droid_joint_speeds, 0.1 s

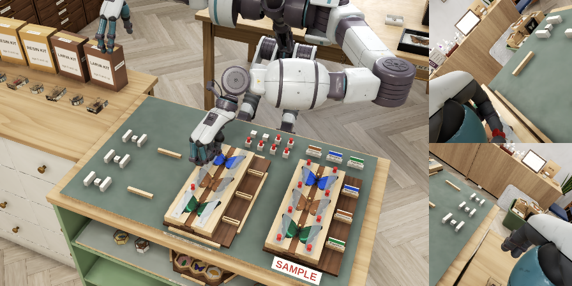R joints 36 86 35 130 86 -91 38, 540 -428 233, 0 0 -100, 100 0 0, 119, tips 21 -14 152, 30 130 154, 6 130 155. L joints 129 35 -90 105 54 -73 54, 826 21 67, 14 13 -98, -94 33 -9, 0, tips 24 -44 133, 27 -70 135, 9 -56 78. Torso joints 276. Base. Camera 1681 392 988, -69 -28 -67, -38 93 0

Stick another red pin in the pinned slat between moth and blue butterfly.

[0.00, 0.00, 0.00, 0.00, 0.00, 0.00, 0.00, 0.00, 0.000, 0.000, 0.000, 0.000, 0.000, 0.000, 0.000, 0.000, 0.000, -0.02, 0.01, 0.01, -0.01, 0.05, 0.01, -0.01, 1.00, 0.000, 0.000, 0.000, 0.000, 0.000, 0.000, 0.000, 0.000, 0.000, 0.000, 0.000, 0.000, 0.00]
